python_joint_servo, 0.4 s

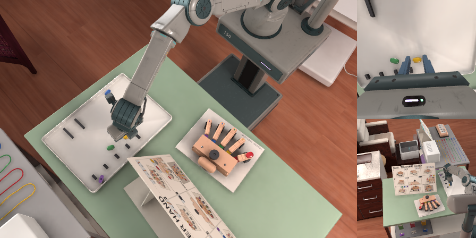R joints 15 68 34 57 134 -67 114, 736 -36 881, 0 -17 -99, -100 5 -1, 32. Torso joints 561. Base. Camera 929 329 1904, -33 -24 -91, -71 70 7
arm.servo_j([0.261, 1.182, 0.600, 1.001, 2.346, -1.175, 1.990])
arm.gripper.move(0.032)
torso.move(0.561)
base.move(0.000, 0.000, 0.000)

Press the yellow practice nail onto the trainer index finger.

arm.servo_j([0.189, 1.061, 0.508, 1.204, 2.106, -1.078, 1.888])
